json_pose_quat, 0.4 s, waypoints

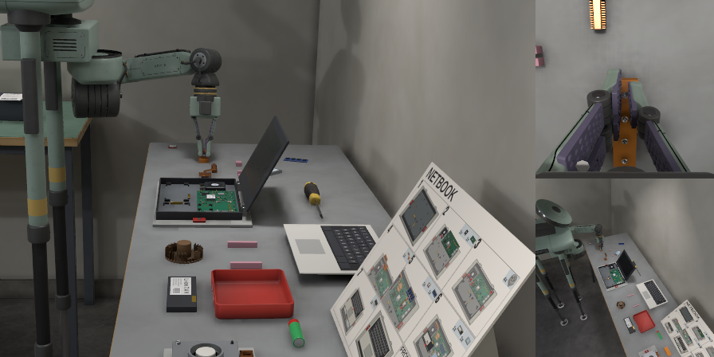R 500 176 34, 0 -18 -98, -100 -1 0, 7. Base. Camera 465 -2031 592, 9 96 -28, 100 -9 4
{"arm": {"position": [0.500, 0.176, 0.034], "rotation": [0.063, 0.708, -0.701, 0.061], "gripper": 0.007}, "base": [0.000, 0.000, 0.000]}

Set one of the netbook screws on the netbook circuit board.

{"arm": {"position": [0.498, 0.156, 0.074], "rotation": [0.059, 0.708, -0.701, 0.058]}}
